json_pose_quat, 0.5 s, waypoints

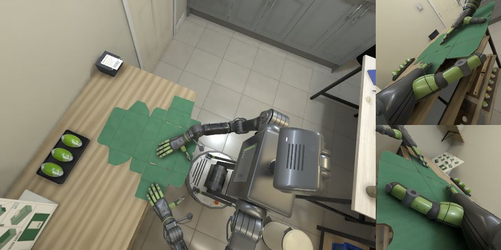R 429 16 798, 25 31 -92, 58 71 40, 96, tips 122 12 42, 27 148 90, 5 155 100, -17 146 97, -40 122 86. L 362 290 807, 25 -17 -95, -77 56 -30, 96, tips 123 -19 41, 28 -144 96, 6 -155 100, -16 -146 97, -39 -125 83. Base. Camera 348 190 1885, 5 -32 -94, -92 -39 9
{"right": {"position": [0.429, 0.016, 0.798], "rotation": [0.069, 0.328, 0.923, 0.190], "gripper": 0.096, "thumb": [0.122, 0.012, 0.042], "index": [0.027, 0.148, 0.090], "middle": [0.005, 0.155, 0.100], "ring": [-0.017, 0.146, 0.097], "little": [-0.040, 0.122, 0.086]}, "left": {"position": [0.362, 0.290, 0.807], "rotation": [0.073, -0.450, 0.880, -0.133], "gripper": 0.096, "thumb": [0.123, -0.019, 0.041], "index": [0.028, -0.144, 0.096], "middle": [0.006, -0.155, 0.100], "ring": [-0.016, -0.146, 0.097], "little": [-0.039, -0.125, 0.083]}, "base": [0.000, 0.000, 0.000]}

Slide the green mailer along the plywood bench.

{"right": {"position": [0.429, 0.015, 0.791], "rotation": [0.061, 0.313, 0.929, 0.185], "thumb": [0.122, 0.011, 0.044], "middle": [0.011, 0.145, 0.111], "ring": [-0.012, 0.138, 0.105], "little": [-0.039, 0.119, 0.089]}, "left": {"position": [0.362, 0.298, 0.832], "rotation": [0.059, -0.452, 0.883, -0.110], "thumb": [0.123, -0.019, 0.042], "index": [0.027, -0.136, 0.104], "middle": [0.001, -0.146, 0.110], "ring": [-0.020, -0.146, 0.095]}, "base": [0.000, 0.000, 0.001]}
